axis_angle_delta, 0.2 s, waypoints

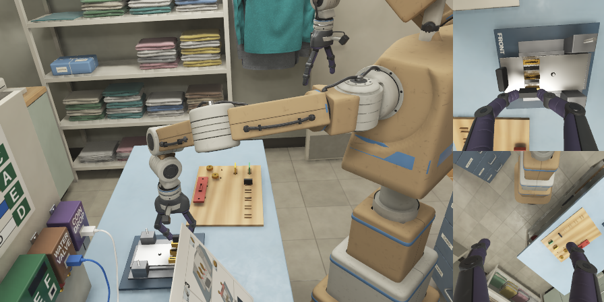R 343 -50 393, 0 0 -100, 0 100 0, 126, tips 0 -74 146, 0 74 147. L 363 551 77, 0 -1 -100, 68 74 -1, 26, tips 0 21 146, 0 -22 146. Base. Camera -312 919 780, 66 -56 -50, -67 -74 -5

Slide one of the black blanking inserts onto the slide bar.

right position: 0.0 0.0 0.0
left position: 0.2 0.9 -1.4; rotation: 0.90 -0.40 -0.15 0.6; gripper: 1.2; thumb: 0.0 -1.2 -0.5; index: 0.0 1.8 -0.7
base: 0.0 0.0 0.0
